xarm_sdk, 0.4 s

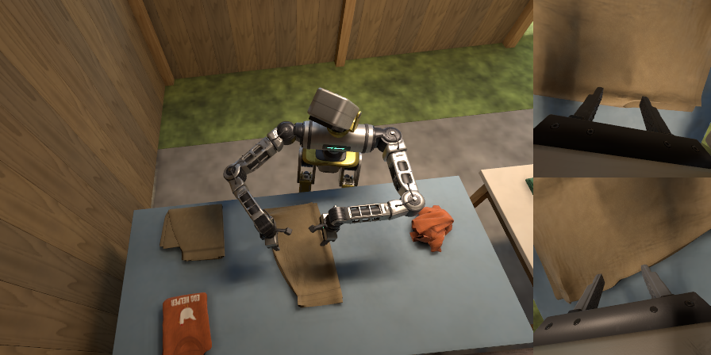R 472 -225 81, -5 20 -98, 97 22 0, 65. L 427 -28 81, 5 -21 -98, -98 -22 0, 65. Base. Camera 943 -115 1426, -50 -13 -85, -14 99 -6
right.set_servo_cartesian([472.3, -225.3, 81.4, -179.9, -11.8, 102.9])
right.set_gripper_position(505)
left.set_servo_cartesian([427.3, -28.2, 81.2, 180.0, -12.3, -77.2])
left.set_gripper_position(500)
base.move(0.0, 0.0, 0.0)

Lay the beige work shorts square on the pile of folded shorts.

right.set_servo_cartesian([472.2, -220.7, 59.0, -179.9, -11.8, 102.9])
left.set_servo_cartesian([426.5, -27.7, 60.5, 180.0, -12.3, -77.2])
base.move(-0.1, 0.0, 0.0)
